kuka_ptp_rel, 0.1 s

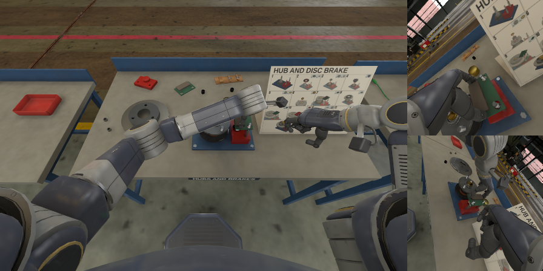R joints 89 54 -65 113 83 -91 -31, 381 -309 208, 0 0 -100, 70 71 1, 28, tips 17 17 107, 16 77 107, 6 43 74, -10 41 66, -21 40 59. L joints -16 61 -61 68 17 -87 70, 525 -151 139, 0 -4 -100, -100 0 0, 78, tips 14 -1 125, 23 -95 127, 6 -94 125, -11 -43 56, -22 -42 51. Torso joints 627. Base. Head 0 57. Camera 103 -3 654, 54 0 -84, 0 -100 0

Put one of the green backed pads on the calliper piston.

R: GRIP(28.4)
L: PTP_REL {A1 -0.08, A2 -1.07, A3 -0.36, A4 -0.73, A5 -0.78, A6 1.33, A7 0.41}
L: GRIP(63.7)
